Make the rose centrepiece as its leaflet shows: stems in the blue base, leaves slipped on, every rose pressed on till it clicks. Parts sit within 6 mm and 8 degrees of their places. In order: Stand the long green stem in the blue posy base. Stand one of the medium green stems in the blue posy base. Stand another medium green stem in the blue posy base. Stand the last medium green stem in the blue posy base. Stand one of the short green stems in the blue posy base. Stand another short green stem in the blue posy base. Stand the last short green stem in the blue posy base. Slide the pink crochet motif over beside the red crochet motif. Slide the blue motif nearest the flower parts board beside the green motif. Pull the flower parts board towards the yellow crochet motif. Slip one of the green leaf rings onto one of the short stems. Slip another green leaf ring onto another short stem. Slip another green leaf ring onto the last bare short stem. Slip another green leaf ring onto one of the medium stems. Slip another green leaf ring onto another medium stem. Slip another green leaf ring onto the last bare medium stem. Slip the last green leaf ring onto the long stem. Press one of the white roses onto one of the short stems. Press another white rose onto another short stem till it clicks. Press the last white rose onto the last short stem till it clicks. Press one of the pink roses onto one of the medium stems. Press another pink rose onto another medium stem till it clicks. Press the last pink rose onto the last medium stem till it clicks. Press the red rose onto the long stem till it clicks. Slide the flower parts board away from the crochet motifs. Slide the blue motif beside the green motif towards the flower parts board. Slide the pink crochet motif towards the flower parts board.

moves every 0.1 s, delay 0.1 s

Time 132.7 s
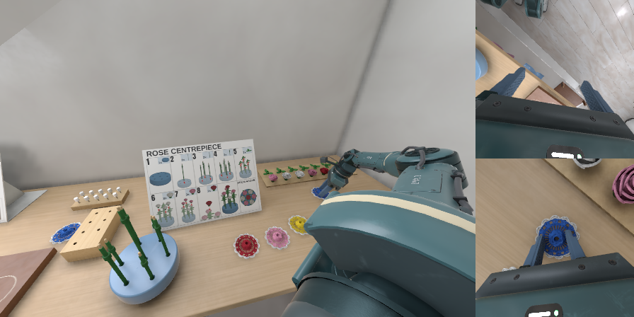C530 R599629395469594516545500589033e599547320 L387575229499600500427500432110e389533154 E457530

hold
hold
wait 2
R506500497
R513498492
R523497484
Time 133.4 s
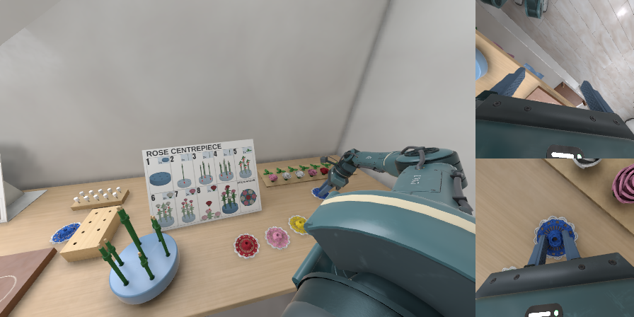C530 R600629394469594516545500589030e601547319 L387575229499600500427500432110e389533154 E457530

R530496479
R534497476e513502481 Le499500500
R535498474e512503480
R533500471e512503480
R532501468
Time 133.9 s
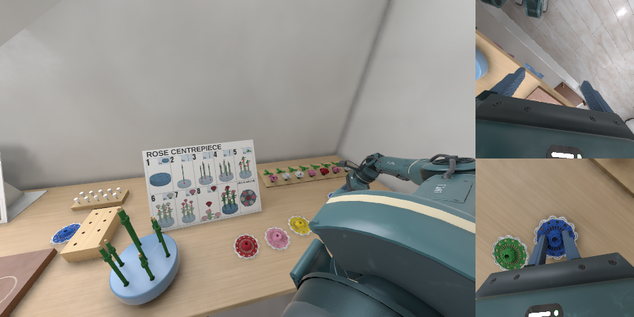C530 R617628382469594516545499589030e607548308 L387576229499600500427499432110e389534154 E457530

R528501466
R524503465
R519503469
R514503475
R509503482
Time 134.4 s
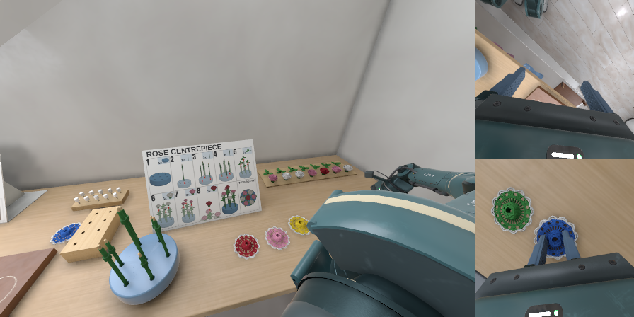C530 R630629365469594516545499589030e612547296 L387576229499600500427500432110e389534154 E457530

R506504488
R504504492
R504505495
hold
hold
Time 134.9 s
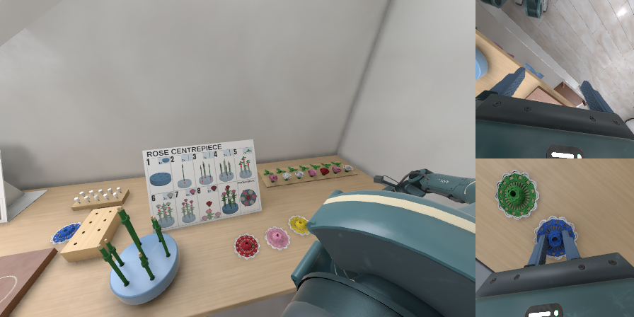C530 R633629361469594516545500589030e613547294 L387576229499600500427500432110e389534154 E457530

R502505498
hold
R502505498500500499510
R502505498500500499507
hold
hold
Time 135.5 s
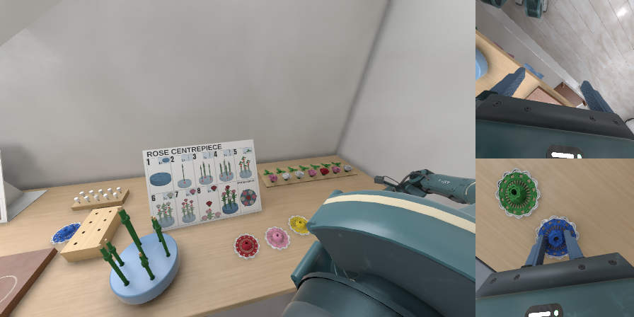C530 R633629360469594516545500589037e614547294 L387576229499600500427500432110e389534155 E457530

R502503500500500499513
R502497500
R502489500500500499514
R500474501
R499464504500502500505
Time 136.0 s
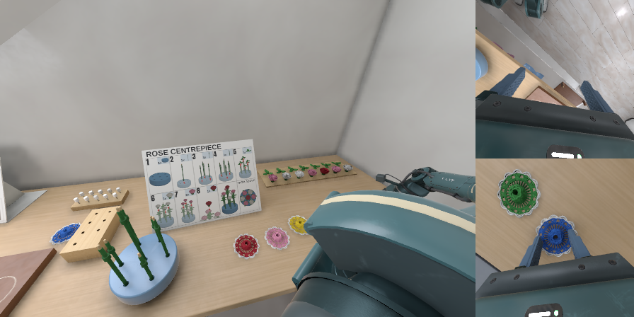C530 R633624360470594516545499589051e614543292 L387576229499600500427500432110e389534154 E457530

R495468523500509500500
R491478543500517500504
R489486556500521501500
R490490558500522501504
R489491558500521500500
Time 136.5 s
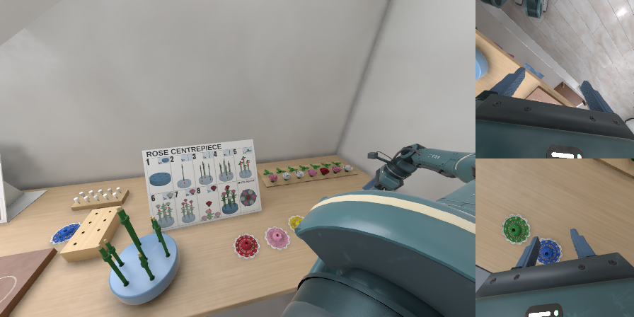C530 R629612382475594524569500572064e609540305 L387576229499600500427500432110e389534154 E457530

R487491558500521500500
R482493556500522500500
R475495553500524500500
R466498546500525500500
R458501538500526499500
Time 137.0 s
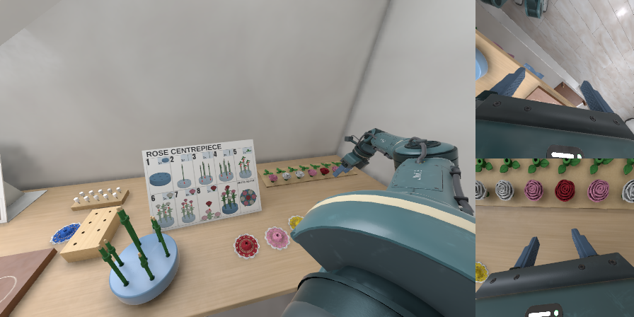C530 R617609410486594531593501537064e595545325 L387576229499600500427500432110e389534154 E457530

R451503527500528499500
R448504517501528500500
R451506512501526500500
R458506511500524500500
R468506512500520501500
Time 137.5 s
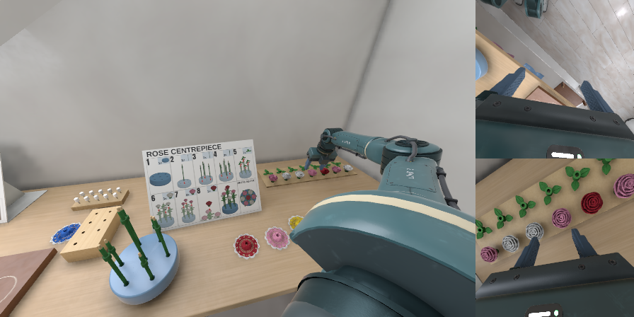C530 R591611420504594534599500490064e592546328 L387576229499600500427500432110e389534154 E457530

R478504512500515501500
R486503511500510500500
R491502508500507500500
R495501506500504500500
R497501504500502500500
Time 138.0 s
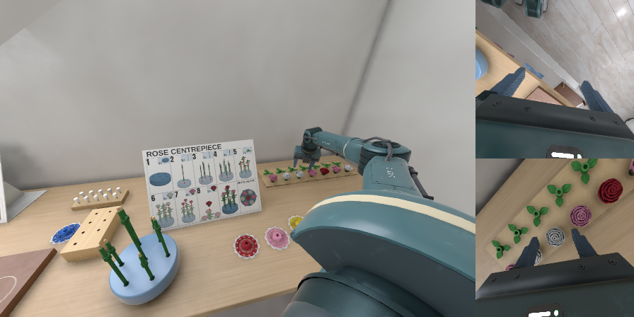C530 R583613425509594533596500472064e586549333 L387576229499600500427500432110e389534154 E457530

R499501501500501500500
R500500500
hold
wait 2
R500506501
R500514501500501500500
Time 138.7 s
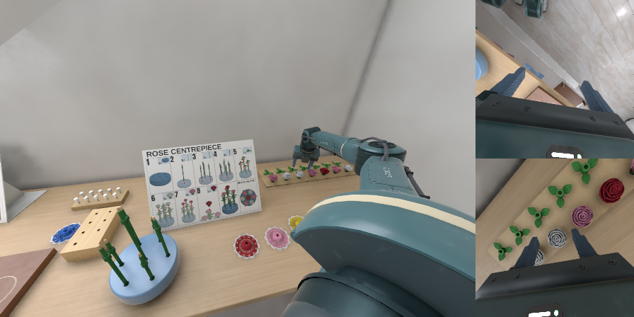C530 R583613426510594533596500471064e585549334 L387576229499600500427500432110e389534154 E457530

R500522501
R500525501500501500500
R500525501
R501521500
R500515500
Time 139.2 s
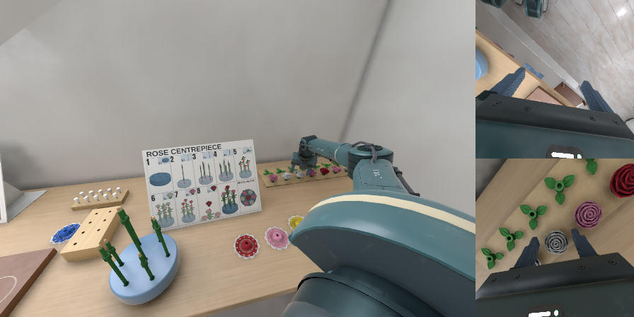C530 R583625426510594532595500469064e581554336 L387576229499600500427500432110e389534154 E457530

R500510500
R500509500
R500510500
R500513500
R500515499
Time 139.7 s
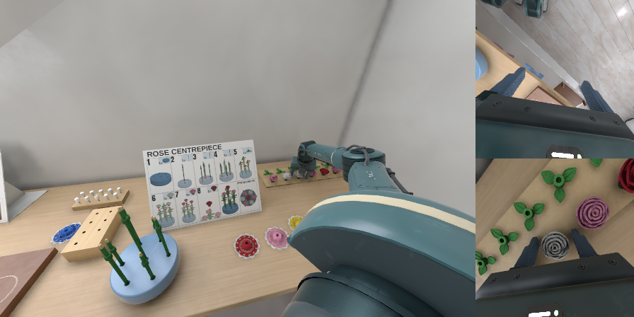C530 R583628427511594533595500469064e580555338 L387576229499600500427500432110e389534155 E457530

R499515494
R499515486
R498515476
R497516470
R497516469
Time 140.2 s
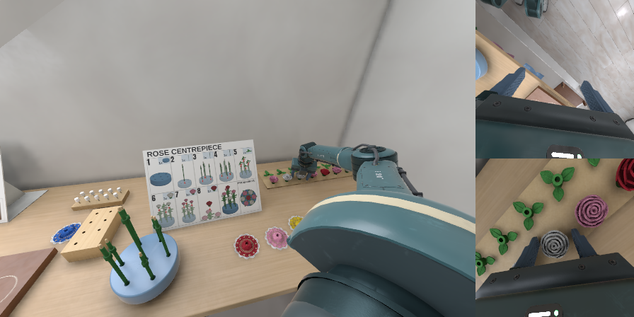C530 R583628422512593535595499470064e588551332 L387576229500600500427500432110e389534155 E457530

R497516468
R497516467
R497516467
R497516467
R497516467
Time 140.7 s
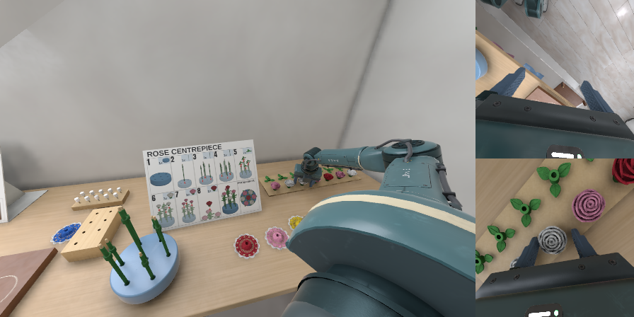C530 R582628408512593536596499470064e597543324 L387576229499600500427500432110e389534155 E457530

R497516466
R497516467
R497517467
R498517467
R498517466
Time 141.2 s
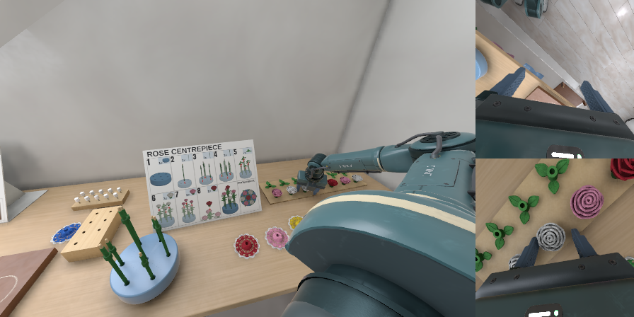C530 R582628395512593536595500470064e601537318 L387576229499600500427500432110e389534155 E457530

R498517466e507493488
R498517467
R498517468
R498517473
R499517478
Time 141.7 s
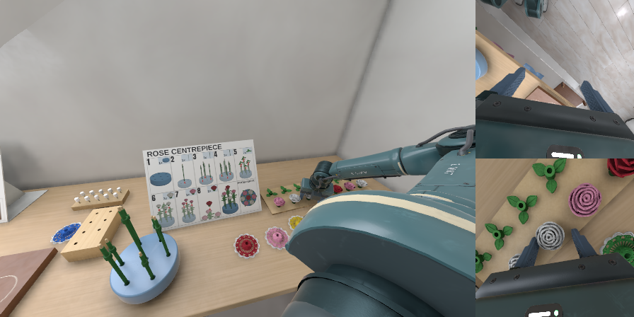C530 R581628382511593536595500470064e605532311 L387576229500600500427500432110e389534155 E457530

R500517484496500500500
R501516487
hold
R501516491
hold
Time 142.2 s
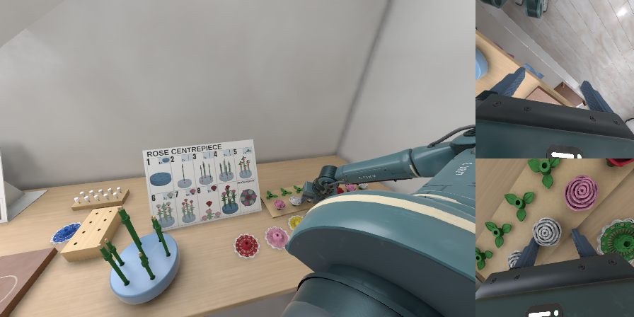C530 R580628377508592537595504469065e606530308 L387576229499600500427500432110e389534155 E457530

hold
R500512496
R499508499
R499505500
R500502500
R500496499
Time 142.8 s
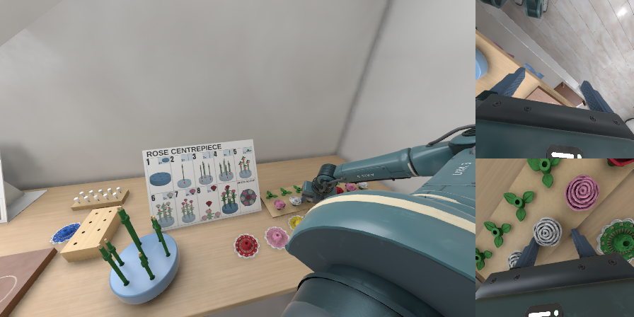C530 R580628377509593534595502469064e605530309 L387576229499600500427500432110e389534154 E457530

R499486499
R499473500500497499500
R497466501501494499497
R492473503501485499500
R488484505501476499500e503497492
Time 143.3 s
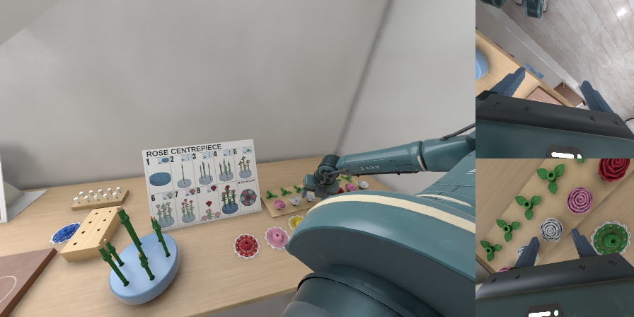C530 R579617377508593535597500476061e607525303 L387575229499600500427500432110e389534154 E457530

R486493506502471500500e503501494
R486496506502470500496e502502497
R487498505502470500500e501503499
R487499506502470500500e501506501
R486500506501470500500e501511504
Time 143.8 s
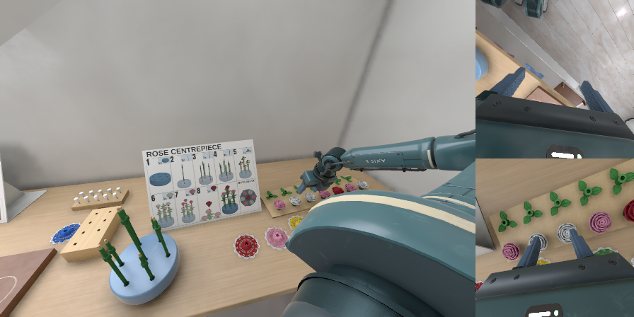C530 R571613380489592537596500530057e608527302 L387576229499600500427500432110e389534154 E457530

R486500506501470501497
R486501506502470501500
R485501507502470501500
R483502507501470501500
R482503508501470501500
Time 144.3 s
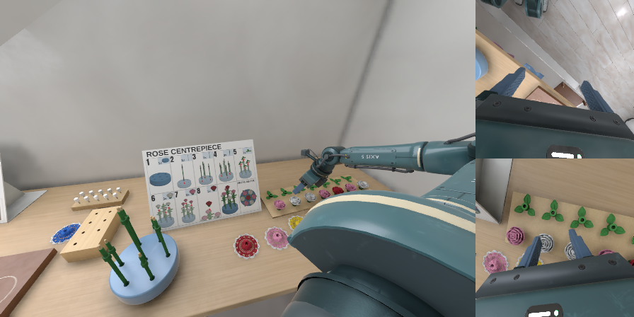C530 R563614383469591527566500576054e607534307 L387576229499600500427500432110e389534154 E457530

R479504509502470501500
R476504511502470502500
R470506513501470503500
R465508513501471503500
R465510509501474503500
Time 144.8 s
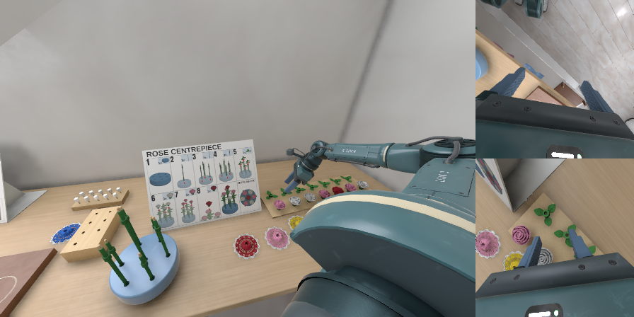C530 R550616389455589507515500599054e598543321 L387576229499600500427500432110e389534154 E457530

R470512504501477503500
R478511500500481502500
R486509498500486502500
R491505499500491501500
R494503499500494500500
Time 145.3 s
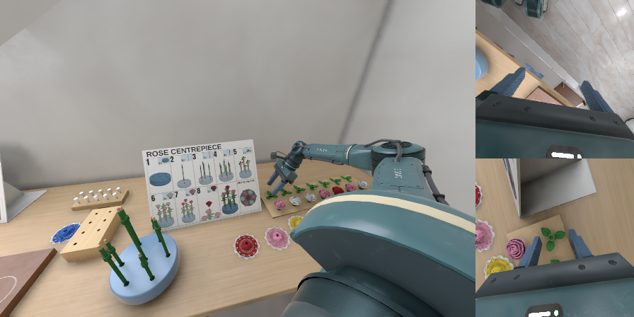C530 R537621390452587490479499598054e589548330 L387576229499600500427500432110e389534154 E457530

R497502499500496500500
R498502499500497500500
hold
hold
hold
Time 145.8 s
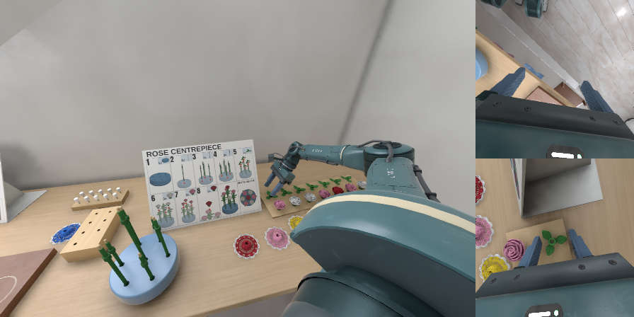C530 R536622390452587488474499597054e588549331 L387576229499600500427500432110e389534154 E457530

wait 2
R500502501500499500500
R501505502500498500500
R501508501
R500510501500499500500
R500510501
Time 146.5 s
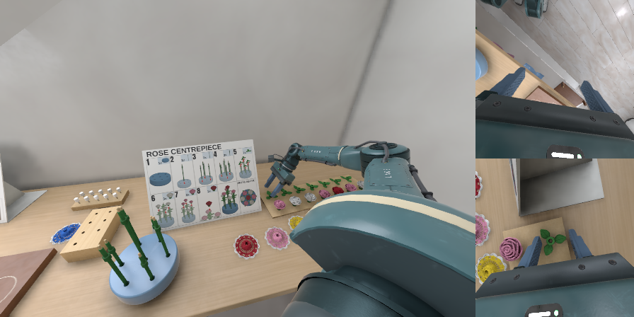C530 R536625391453587487472499596054e586550333 L387576229499600500427500432110e389534154 E457530

R500508500
R500505500
R500503500
hold
hold
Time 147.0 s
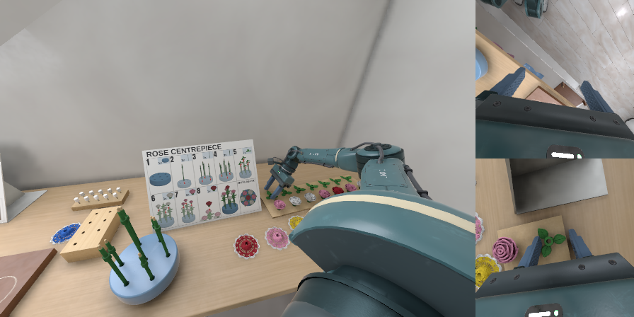C530 R536628391453587487472499596054e586551333 L387576229499600500427500432110e389534154 E457530

R500500500500500500460
R500500500500500500460
R500500500500500500460
R500500500500500500460
R500500500500500500490
R500500500500500500490
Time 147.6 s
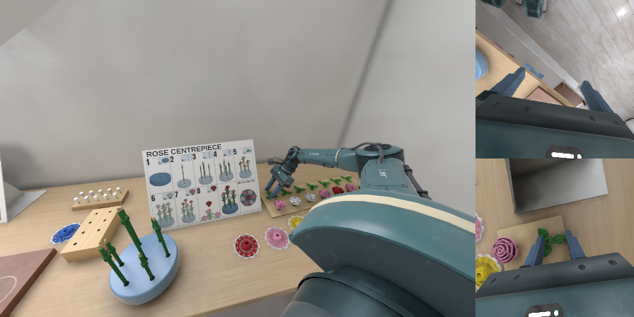C530 R536628391453587487472499596040e586551333 L387576229499600500427500432110e389534154 E457530

R500500500500500500490
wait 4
R500493500
R501484497
R504474489500499500500
R507467478500498500500
R508461467500497500500
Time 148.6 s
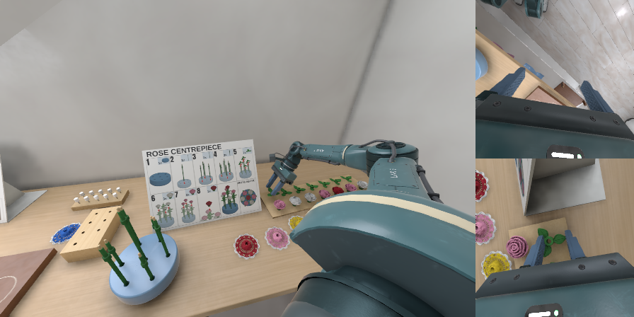C530 R537620387453587486471499596040e589548331 L387576229499600500427500432110e389534154 E457530

R506459459500496500500
R494462456499495500500e524491472
R480468457499494501500
R464478463499493501500
R452487470499493500500
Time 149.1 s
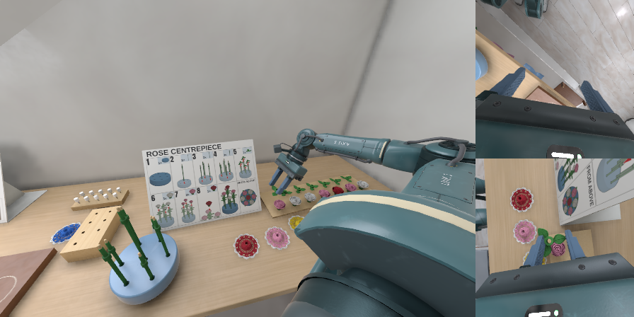C530 R531599364454587482462498592040e602541316 L387576229499600500427500432110e389534154 E457530

R444493475499494500500
R442494478500494500500
R442492479500494500500
R443491479500494500500
R444490478500493501500
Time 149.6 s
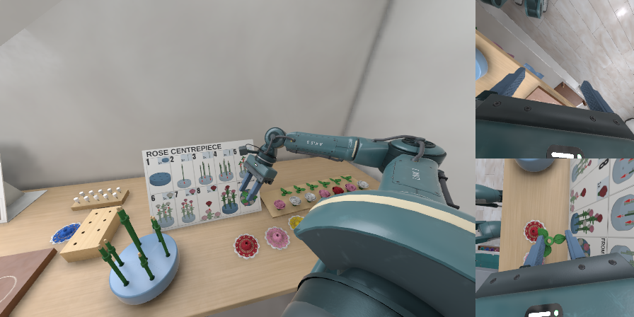C530 R500595352457587477451500587040e590546330 L387576229499600500427499432110e389534154 E457530

R444490478500493501500e461506530
R443491479500494500500
R443491480500494500500
R443492479500494501500
R444492479500494501500
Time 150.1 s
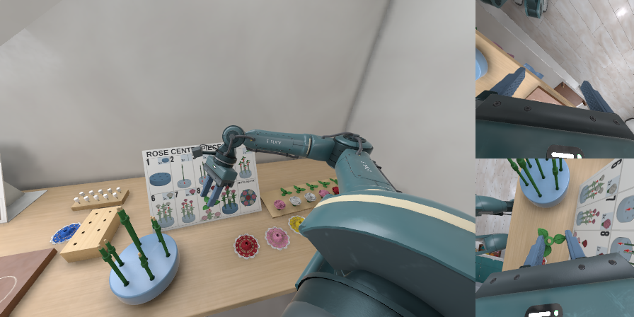C530 R469591340460587471441499581040e565549344 L387576229499600500427499432110e389534154 E457530

R448492481500495500500
R453492483500495500500
R462494486500496501500e462497505
R471495489500497501500e471496502
R480497493e480497501 Le500501501
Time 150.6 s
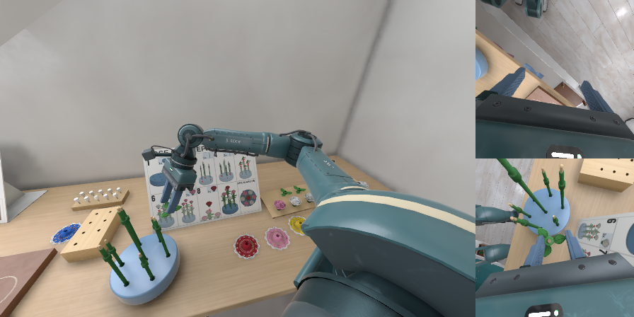C530 R446588331463587468434500575040e541550349 L387577229499600500427500432110e389534154 E457530

R487499495500499500500
R492499497500499500500
R495498499
hold
hold
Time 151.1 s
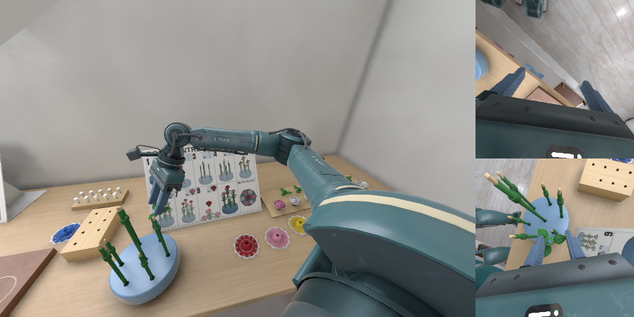C530 R442586330463587467433500574040e536548349 L387576229499600500427500432110e389534154 E457530

hold
hold
R500500499
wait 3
R497500499
R493500497
R491501496500501500500
R491501497500502500500
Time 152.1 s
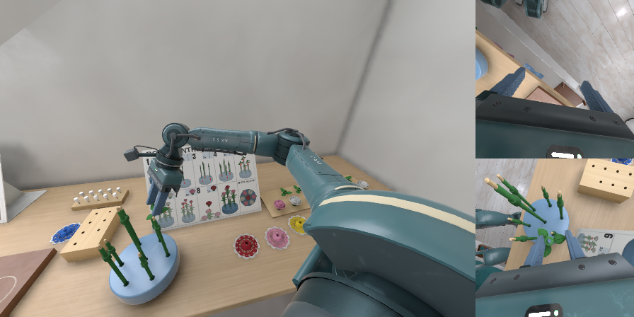C530 R440586329463587467433500574040e534548349 L387576229499600500427500432110e389534154 E457530

R493502497
R495502498
hold
R499502500
R500505500
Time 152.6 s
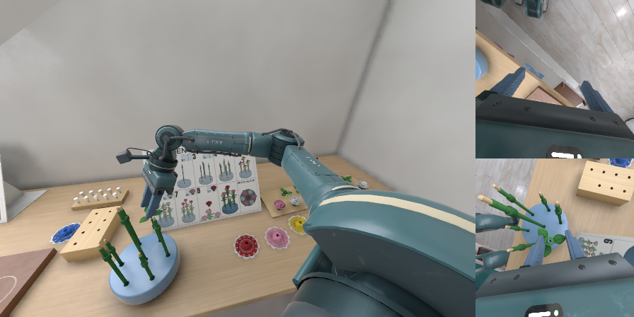C530 R437587328463587468434500575040e532548349 L387576229499600500427500432110e389534154 E457530

R500508500
R500510500
R500511500
R500513500
R500513500
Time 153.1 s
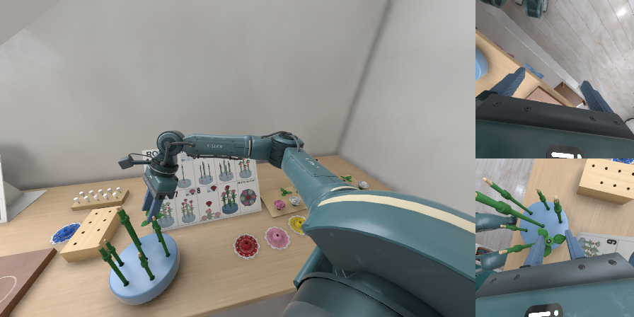C530 R437592328463587468434500575040e532551349 L387576229499600500427500432110e389534154 E457530

R501512500
R501511500
R500508500
R500505500
hold
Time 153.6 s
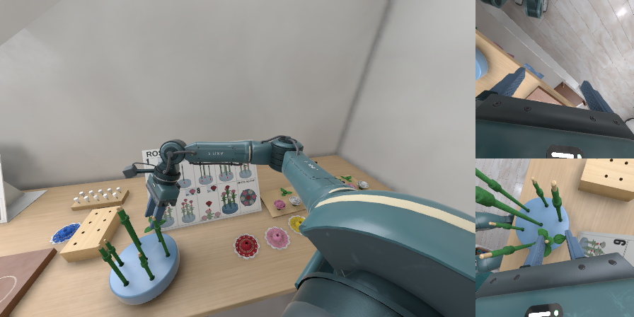C530 R437597328463587468434500575040e533553348 L387576229499600500427500432110e389534154 E457530

hold
hold
R500501500500500500510
R500501500500500500505
hold
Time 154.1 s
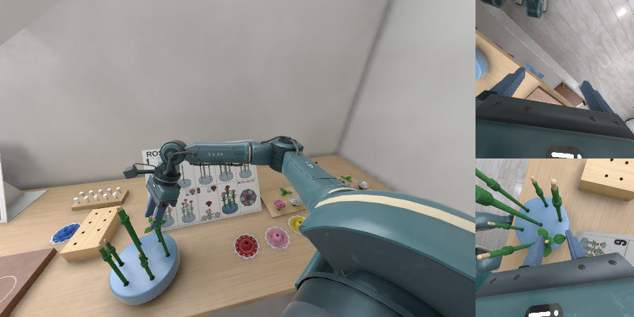C530 R437598328462587468434500575047e533553348 L387576229499600500427500432110e389534154 E457530

hold
R500496500500500500507
R501489501
R508482504500501500500
R519478508500502500500
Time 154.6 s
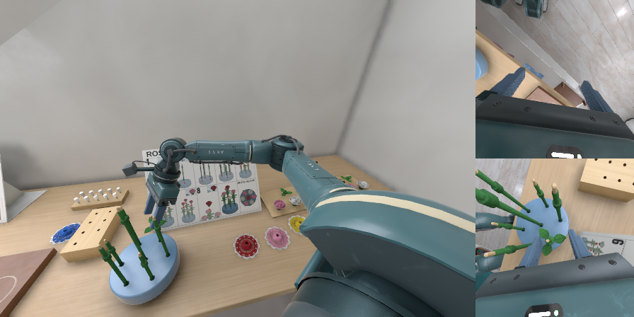C530 R438595328462587468434500575052e533552348 L387576229499600500427500432110e389534154 E457530

R532483513500504500500
R546496518500506500500
R555506521500507500500
R557509521500507500500
R557508520500507499500
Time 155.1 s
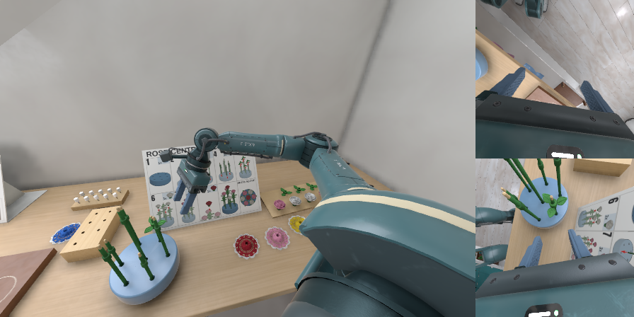C530 R460591337459587472442499582052e554550347 L387576229499600500427500432110e389534154 E457530

R557507520499508499500
R557507520500508500500
R558507519500508500500
R558506518500509499500
R558506518500509500500
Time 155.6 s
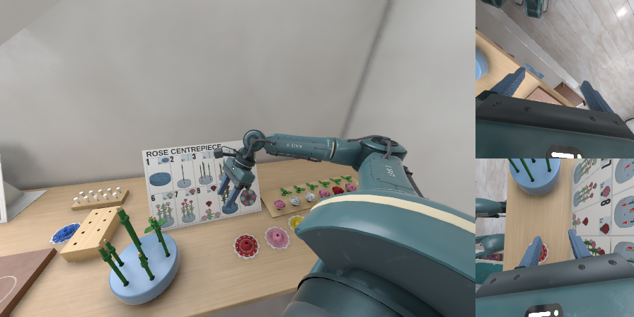C530 R495595349455587480457499590052e588546331 L387576229499600500427500432110e389534154 E457530

R558507519500508500500
R558508520499508500500e529489468
R557509521499508499500e523493471
R556509523500507499500e518496475
R553512527500506500500
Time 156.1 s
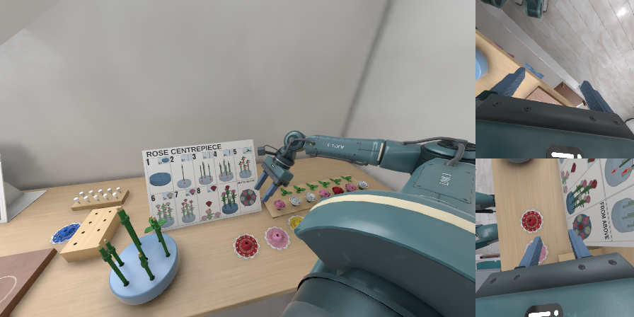C530 R526599360453587486471499596052e603541314 L387576229499600500427500432110e389534154 E457530

R549515532500504500500
R542520538
R533524544500499499500
R524527546500496499500
R518528543500494500500
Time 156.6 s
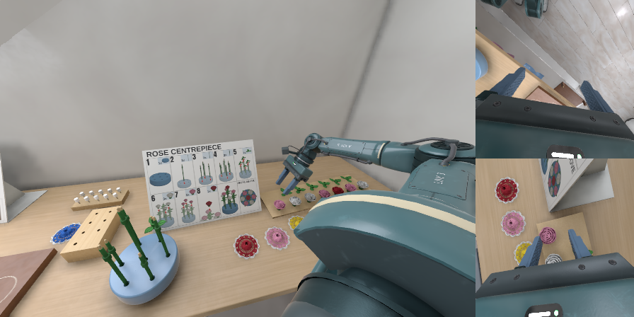C530 R546609379452587487473500596052e601542317 L387576229499600500427500432110e389534154 E457530

R513526535501495500500
R510522527501496499500
R508517518501497499500
R506512512
R505508507500499500500
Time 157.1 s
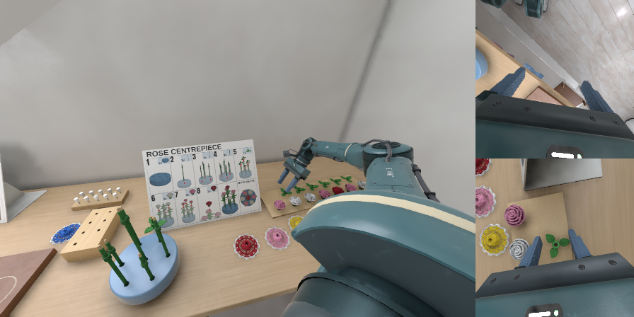C530 R552621394453587484465499594052e588549332 L387576229499600500427500432110e389534154 E457530

R503505504
R501503503
hold
R500500500
hold
hold
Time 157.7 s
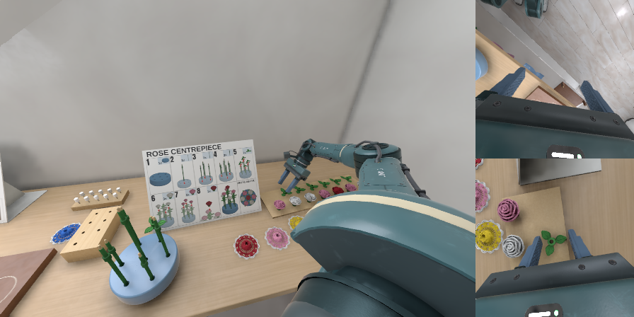C530 R554622395453587483465499594052e584551334 L387576229499600500427500432110e389534154 E457530

hold
R500502501500498500500
R500505501500496500500
R500508500500496500500
R500509500500497499500
R500509501
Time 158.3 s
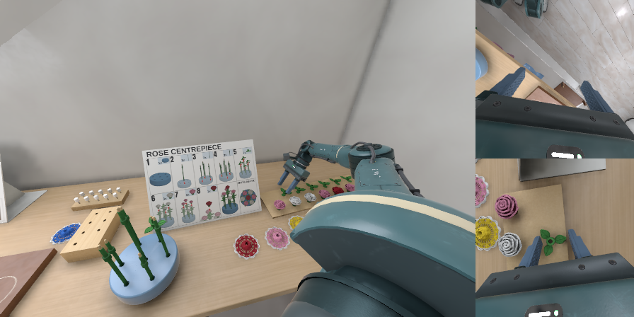C530 R554625396455587481460500592052e582552336 L387576229499600500427500432110e389534154 E457530

R500508501
R500506500
R501503500
hold
hold
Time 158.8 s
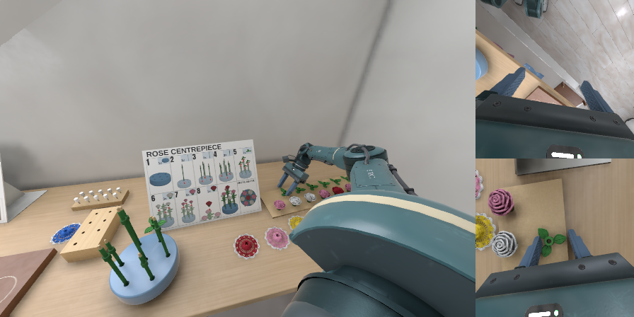C530 R554628396455587481460500592052e580553336 L387576229499600500427500432110e389534154 E457530

R499500500500500500460
R500500500500500500460
R500500500500500501460
R500500500500500501460
R500500500500500500500
hold
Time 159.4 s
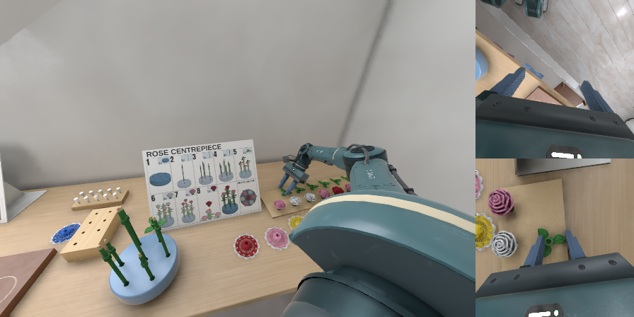C530 R554628396454587480460499592040e580554336 L387576229499600500427500432110e389534154 E457530

hold
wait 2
R500493500
R499484498500502500500
R495474490500507500500
R490468481500512500500
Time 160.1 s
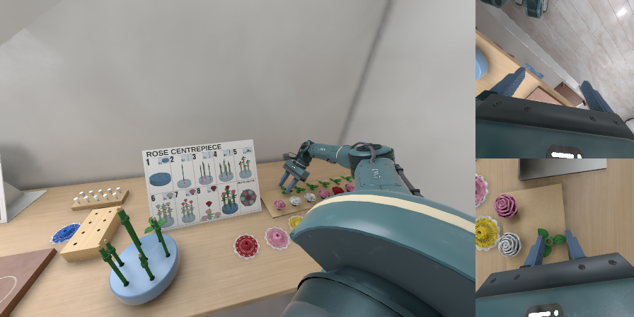C530 R553622394454587483464500593040e586550333 L387576229499600500427500432110e389534154 E457530

R485464474500518500500
R481462470500521501500
R477461467499523501500e533487459
R474461465499524501500
R470462466499525501500
